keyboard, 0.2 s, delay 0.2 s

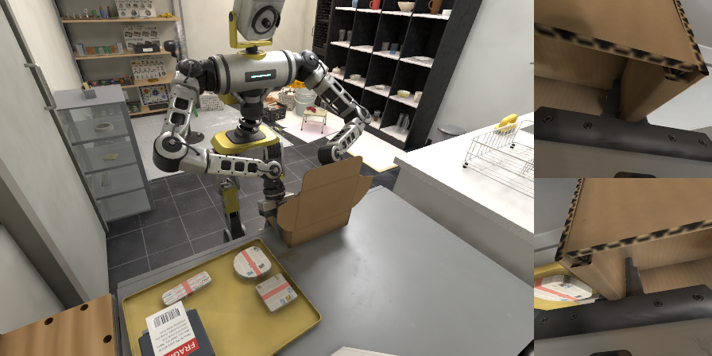R 65 630 597, 21 88 -42, 89 1 46, 10. L 266 629 696, 23 87 -43, 88 0 47, 10. Base. Camera 1451, 1 57 82, 100 -2 0

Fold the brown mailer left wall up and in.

R> s1 z15 L> z15
